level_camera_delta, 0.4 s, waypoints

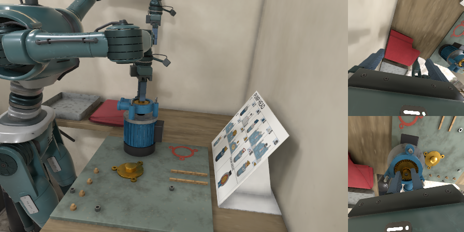R -95 316 949, -1 100 0, 29 0 -96, 26. L -83 156 1340, 0 100 0, 10 0 -100, 110. Base. Camera 553, 3 38 93, 100 -8 0

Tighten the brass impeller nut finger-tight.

R500500499500420500484 L500500500 B500500500
